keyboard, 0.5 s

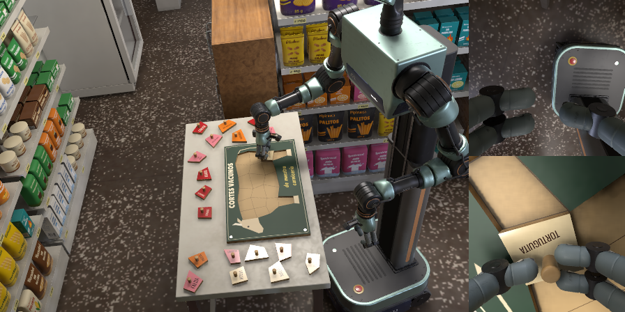R -49 1534 1533, 1 100 -3, -38 -2 -93, 12, tips 0 -15 129, 12 14 130, -12 14 130. L 276 1475 1016, 0 100 0, -34 0 94, 18, tips 0 18 129, 12 -17 131, -12 -17 131. Base. Camera 2375, -9 70 71, 99 12 0

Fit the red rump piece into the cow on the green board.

R> r29 w3 z6 thumb 0 -3 0 index 0 3 1 middle 0 3 0
